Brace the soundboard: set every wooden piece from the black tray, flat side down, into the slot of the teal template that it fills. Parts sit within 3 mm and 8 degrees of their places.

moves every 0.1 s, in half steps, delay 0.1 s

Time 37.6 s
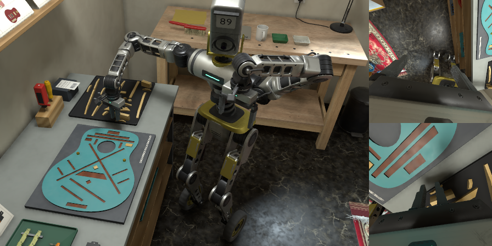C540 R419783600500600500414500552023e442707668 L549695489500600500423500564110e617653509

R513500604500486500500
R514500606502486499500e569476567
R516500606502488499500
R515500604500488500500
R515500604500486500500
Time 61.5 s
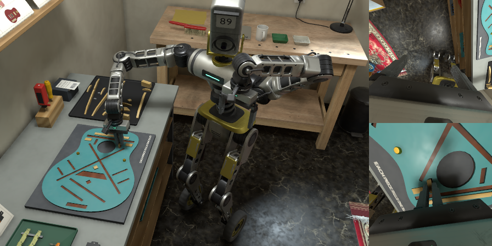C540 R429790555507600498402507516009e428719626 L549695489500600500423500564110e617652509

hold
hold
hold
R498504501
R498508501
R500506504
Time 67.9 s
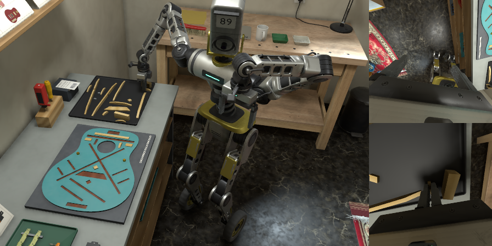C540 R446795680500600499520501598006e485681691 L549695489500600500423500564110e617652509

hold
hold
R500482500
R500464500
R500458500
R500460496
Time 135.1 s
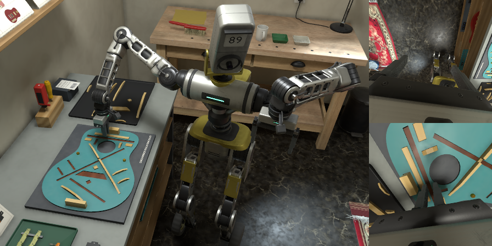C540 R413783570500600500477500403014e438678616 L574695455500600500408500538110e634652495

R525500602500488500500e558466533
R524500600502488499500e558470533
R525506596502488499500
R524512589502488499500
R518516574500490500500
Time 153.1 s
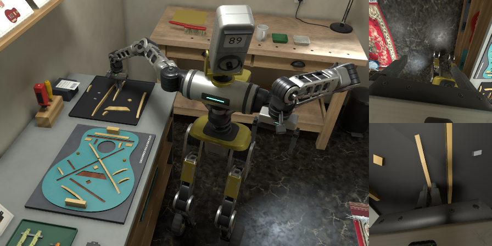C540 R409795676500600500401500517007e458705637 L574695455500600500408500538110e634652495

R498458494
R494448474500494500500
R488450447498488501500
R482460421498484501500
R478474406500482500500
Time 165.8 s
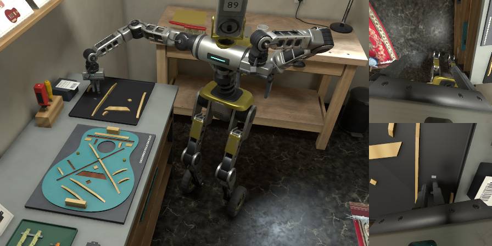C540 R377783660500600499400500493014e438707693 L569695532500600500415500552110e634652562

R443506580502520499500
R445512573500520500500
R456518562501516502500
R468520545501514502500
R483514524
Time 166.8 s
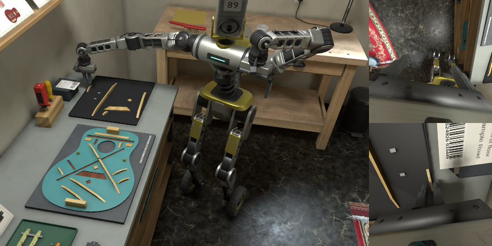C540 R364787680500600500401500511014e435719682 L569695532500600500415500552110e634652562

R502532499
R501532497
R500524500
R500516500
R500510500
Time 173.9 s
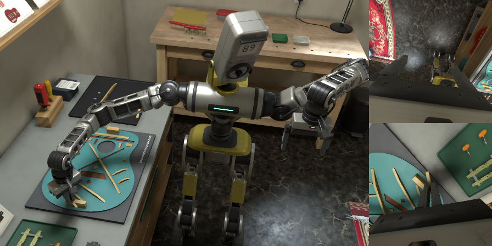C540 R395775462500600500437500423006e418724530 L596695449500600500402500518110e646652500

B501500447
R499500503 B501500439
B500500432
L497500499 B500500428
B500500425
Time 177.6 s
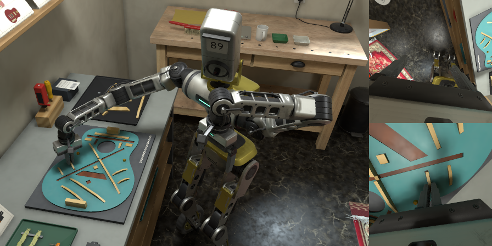C540 R378789522493600497422493438006e430734577 L528695439500600500432500574110e598652449

R500508500
R504508500
R508504499
R508504499
R504504500499500498500
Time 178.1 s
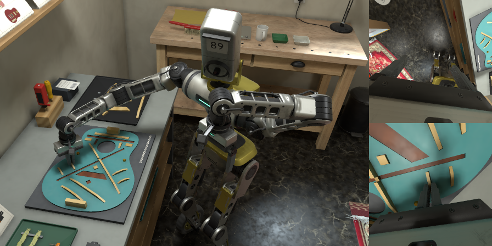C540 R379790522493600497422493438006e430734578 L528695439500600500432500574110e598652449

R502506499503500490500
R499506498508500486500
hold
R500502500501500497500
hold
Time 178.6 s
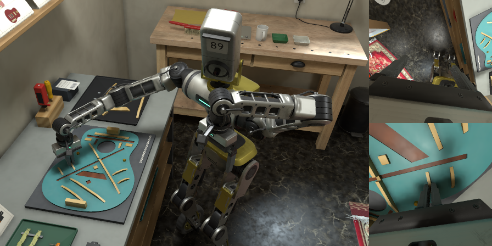C540 R379791521499600500422500438006e430733572 L528695439500600500432500574110e598652449

hold
R500502500499500498510
R500502500499500498507
hold
hold
hold
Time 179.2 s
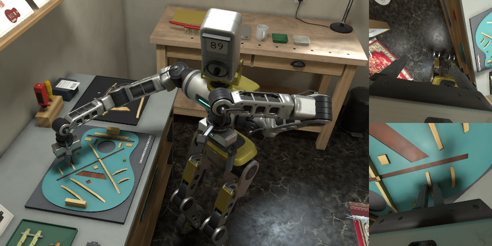C540 R379791521500600500422500438013e430733572 L528695439500600500432500574110e598652449

hold
R500490500
R501480504500502500500
R504472526500512500500
R510468552500524500506
R515472576500530500500
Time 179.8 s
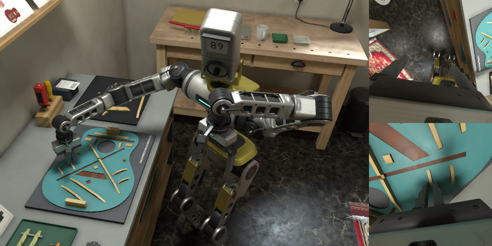C540 R380787525500600500418500443016e430732580 L528695439500600500432500574110e598652449

R518482590500534500500
R519492598499536498500
R520498600499536498500e524494594
R520500600500534500500
R520500600502534499500
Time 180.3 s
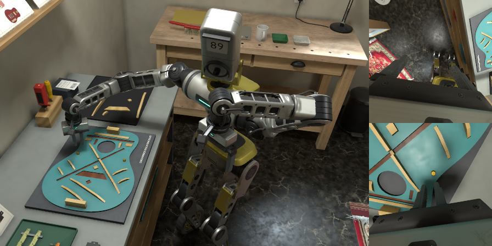C540 R385783551499600500404499473019e435730607 L528695439500600500432500574110e598652449

R518500600499536498500
R520500600499536498500
R520500600500534500500
R520500600500534500500
R520500600499536498500
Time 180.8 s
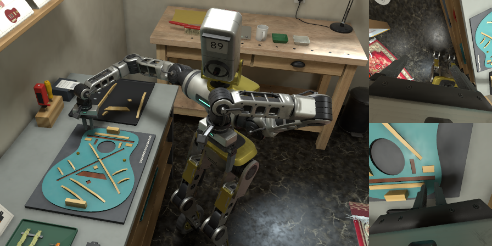C540 R390783579499600500400499506019e444712628 L528695439500600500432500574110e598652449

R520500600499536498500
R520498600500534500500
R518500600502534499500
R518506596502534499500
R518512590500532500500
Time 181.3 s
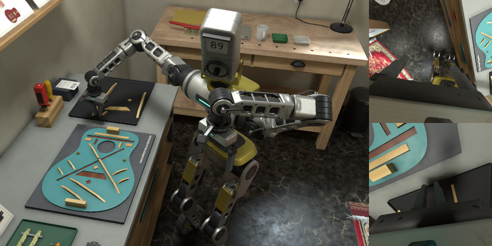C540 R396783606500600500408500539019e451689633 L528695439500600500432500574110e598652449

R514516574500530500500
R510518554500526500500
R505514528500514500500
R501504508
hold
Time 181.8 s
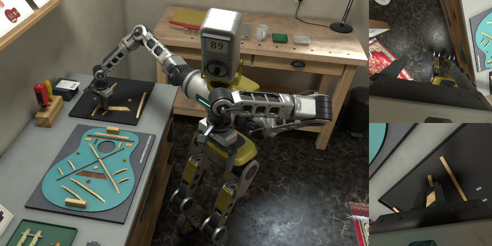C540 R398787621500600500418500558019e453686633 L528695439500600500432500574110e598652449

hold
R500500500
hold
R500512500
R500530500500496500500
R500538500499494498500
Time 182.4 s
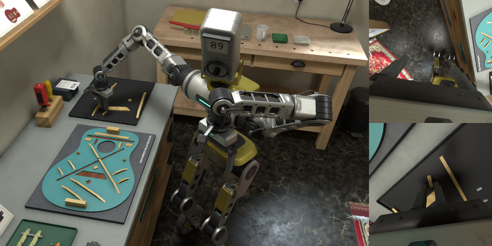C540 R398790621500600500418500557019e452688633 L528695439500600500432500574110e598652449

R499532498
R499520498
R500510500
R500506500
hold
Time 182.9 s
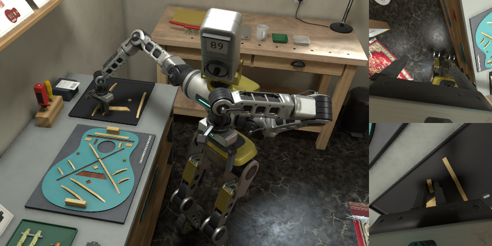C540 R398795621500600500417501555019e451692633 L528695439500600500432500574110e598652449

hold
R500500500501500502481
hold
hold
hold
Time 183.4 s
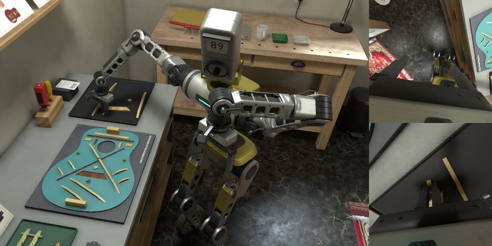C540 R398796621500600500417500555009e451692633 L528695439500600500432500574110e598652449

hold
hold
R500480500
R501460497
R501450476500494500500e516478507
R501450452499488498500e510484503
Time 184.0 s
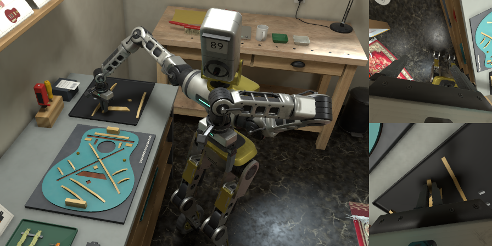C540 R399788619499600500416500554009e453688634 L528695439500600500432500574110e598652449

R499460432499486498500e499496498
R500476418500484500500e489508494
R499488410500482500500e482524492
R499498410500482500500e477542492
R498500408500484500500
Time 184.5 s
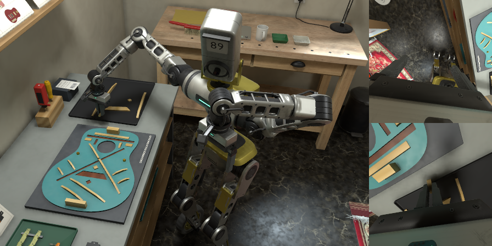C540 R398782596500600500408500540009e450692632 L528695439500600500432500574110e598652449

R500500408500484500500
R500500408500484500500
R498502408498484501500
R500508412497484497500
R502516418495484493500
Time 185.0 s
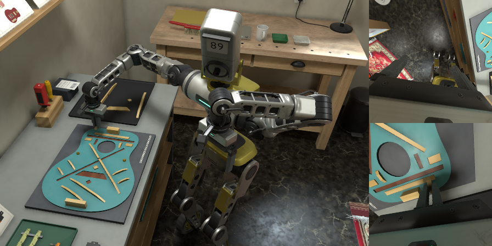C540 R398783571501600499403501525009e443716626 L528695439500600500432500574110e598653449

R502522433494484491500
R502526450497488493500
R502532473499494496500
R501532491
R500520500
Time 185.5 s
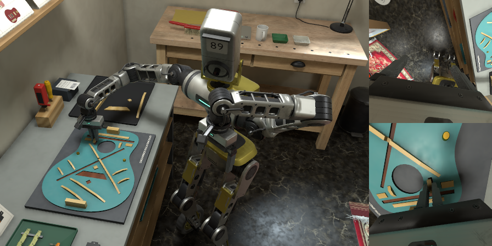C540 R399790560506600497402507516009e440729617 L528695439500600500432500574110e598653449

hold
hold
hold
R500504500
R500508500
R499506503
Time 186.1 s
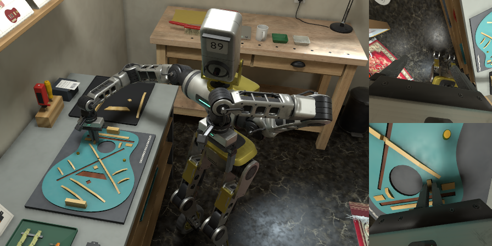C540 R399791560506600497402507517009e441730617 L528695439500600500432500574110e598653449

R496504506
R495504509
R496504506503498501500
R498504501505498507500
R500506500505500513500
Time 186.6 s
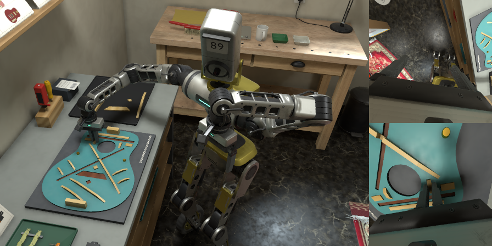C540 R398792561506600498401506516009e441730617 L528695439500600500432500574110e598653449

R502504499
R502502499501500504500
hold
hold
R500502500500500500510
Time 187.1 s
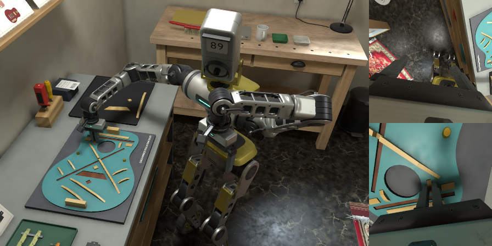C540 R398792560500600500401500516009e441729618 L528695439500600500432500574110e598653449

R500502500500500500507
hold
hold
hold
hold
R500484500
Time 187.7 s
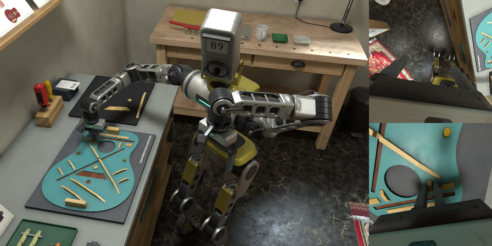C540 R398792561500600500401500516016e441729618 L528695439500600500432500574110e598653449

R501466504
R512460521
R526466545500498500505
R537476567
R546484579500498500500
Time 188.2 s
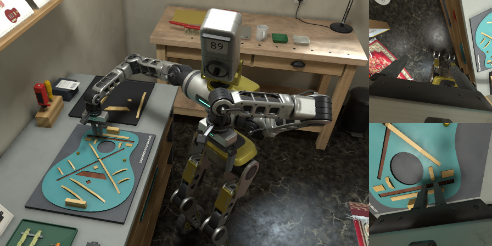C540 R404784570500600500401500515021e444714628 L528695439500600500432500574110e598653449

R553492585499498498500e533348530
R553496587499498498500e541362516
R550498590500498500500
R552500589500496500500
R551500587
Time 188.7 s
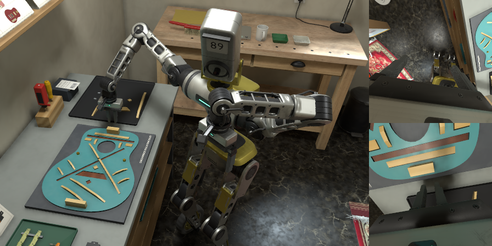C540 R418783594500600500401500513021e455679632 L528695439500600500432500574110e598652449

R551500587499498498500
R552500589
R552500589500498500500
R552500589500496500500
R551500587
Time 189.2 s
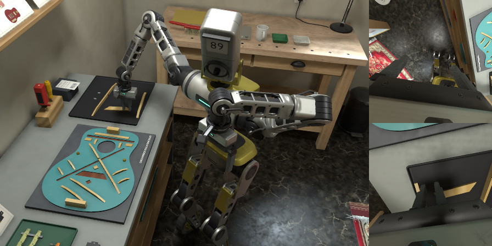C540 R433783618500600499401500511021e468667634 L528695439500600500432500574110e598652449

R550506584502498499500
R546512579502496499500
R539516566
R530520548
R515514526
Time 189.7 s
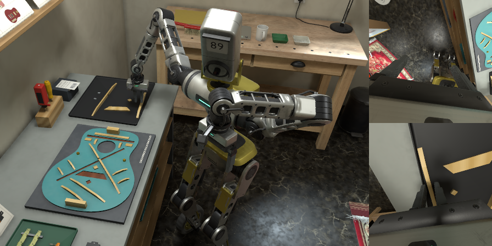C540 R444787638500600500400500509021e478668638 L528695439500600500432500574110e598652449

hold
R500500500
hold
R501502502
R502516516
R502530527
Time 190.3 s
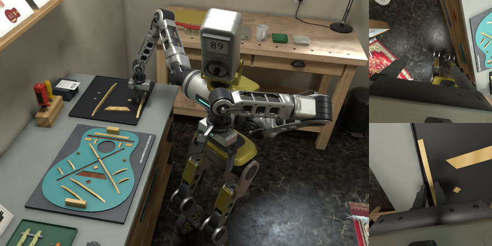C540 R445788639500600500400500509021e478669639 L528695439500600500432500574110e598652449

R502530521
R501522508
R500512500
R499508498
hold
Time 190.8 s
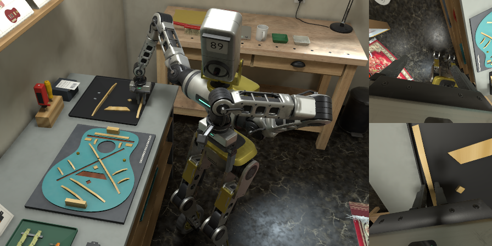C540 R445794643500600500400500509021e475674641 L528695439500600500432500574110e598652449

hold
R500500500500500500479
hold
hold
hold
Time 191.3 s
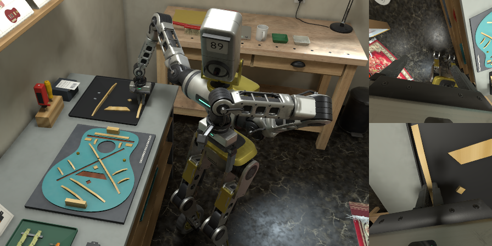C540 R445794643500600500400500509011e475674641 L528695439500600500432500574110e598652449

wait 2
R500486500
R497468499500498500500
R480452493500486500500
R459446482500476500500
R442454471500468500500
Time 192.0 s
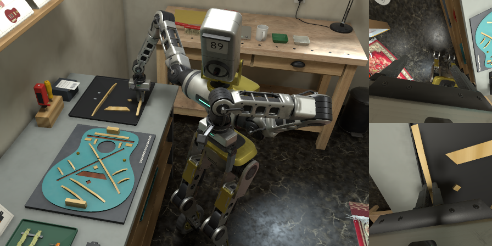C540 R442786641500600500400500501011e480669640 L528695439500600500432500574110e598652449

R430468465500464500500e488512503
R426486458500464500500
R428496453500464500500
R432500447500464500500
R436500441500462500500
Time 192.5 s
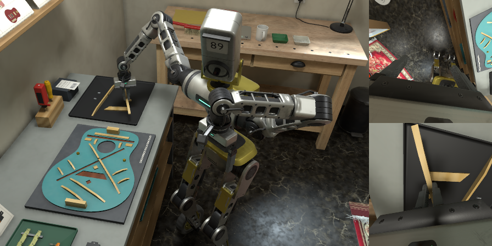C540 R423780630500600500405500468011e471675640 L528695439500600500432500574110e598652449

R442500435500462500500
R449502430500464500500
R459502424500464500500
R469500420498464501500
R481500417499464503500
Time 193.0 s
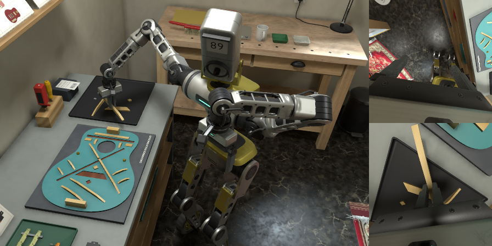C540 R409781611501600500423501437011e460684638 L528695439500600500432500574110e598652449

R490500414501464502500
R498500413500464500500
R507500414500464500500
R516500414500462500500
R521500417500462500500
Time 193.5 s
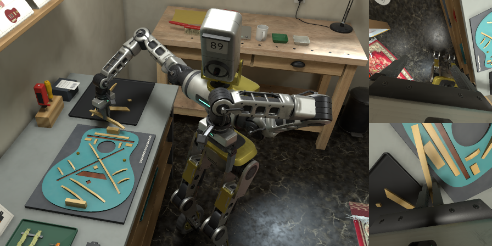C540 R408780587500600501449500414011e451695634 L528695439500600500432500574110e598652449

R525502421501464497500
R528502429505466496500
R525504443507470497500
R519508460507474497500
R511518479506484498500
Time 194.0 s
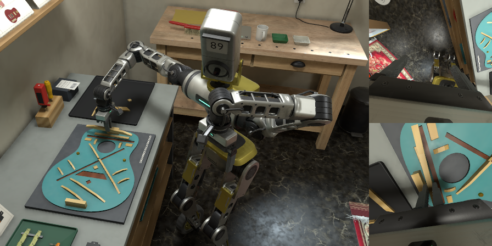C540 R415781568502600505480505402011e444710628 L528695439500600500432500574110e598652449

R504528494
R500534500
R500532500
R500520500
hold
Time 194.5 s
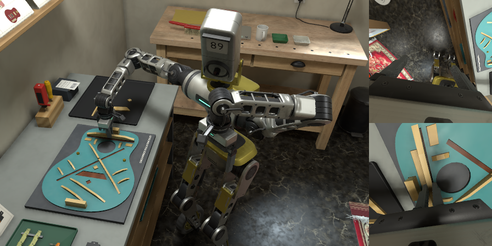C540 R416789567502600507484507402011e443714626 L528695439500600500432500574110e598652449

hold
hold
R501504502
R501508502
R496508501
R493504498
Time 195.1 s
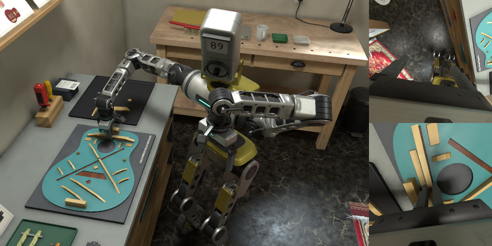C540 R416790567502600507484507402011e443715626 L528695439500600500432500574110e598652449

R494504496
R496502495
R496502495
R496504495498500501500
R499504498491500504500
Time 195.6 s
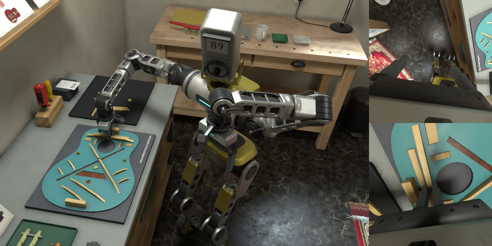C540 R415790566502600507483508402011e443716625 L528695439500600500433500574110e598652449

R500506500484500504500
R501506502
hold
hold
R500500500501500502510
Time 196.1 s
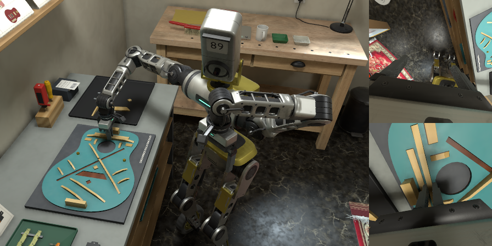C540 R415791566501600500483500401011e444712628 L528695439500600500432500574110e598652449

R500500500500500500507
hold
hold
hold
hold
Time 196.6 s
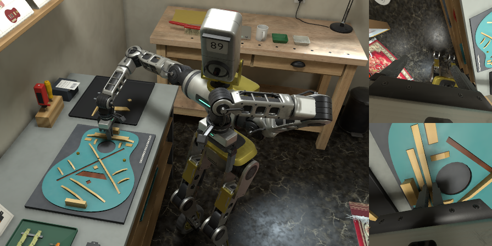C540 R415791567501600500483500401018e444712628 L528695439500600500432500574110e598652449

hold
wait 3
R500474500
R500450504
R503460525499506503500
R509484550500512500508
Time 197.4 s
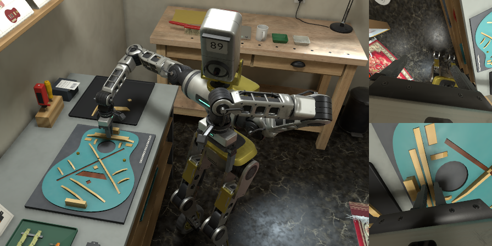C540 R415784567500600500483500402018e446706630 L528695439500600500432500574110e598652449

R511494573500518500500
R512496586500520500500e543424528
R513498594500520500500
R512500596500518500500
R515500597500518500500
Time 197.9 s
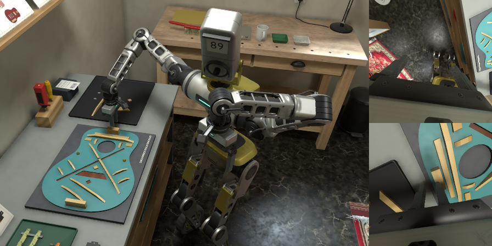C540 R418783590500600500466500406026e457686636 L528695439500600500432500574110e598652449

R514500596500520500500
R512500596500520500500
R513500598500520500500
R515500597501520497500
R513500598502520499500
